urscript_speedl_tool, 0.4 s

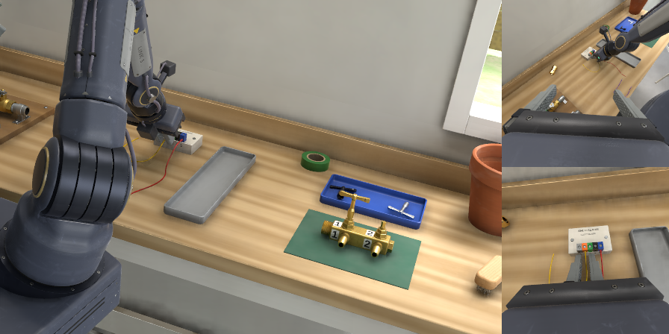R -96 661 1405, 22 75 62, 94 0 -33, 13. L -415 418 1319, 68 67 31, 34 9 -94, 110. Camera 697, 6 45 89, 99 -13 0

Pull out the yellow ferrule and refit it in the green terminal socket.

speedl(in_tool([0.000, -0.001, 0.013, 0.00, 0.00, 0.00]), a=5) # right
rq_move(224) # right
speedl(in_tool([0.000, 0.000, 0.000, 0.00, 0.00, 0.00]), a=5) # left
rq_move(0) # left
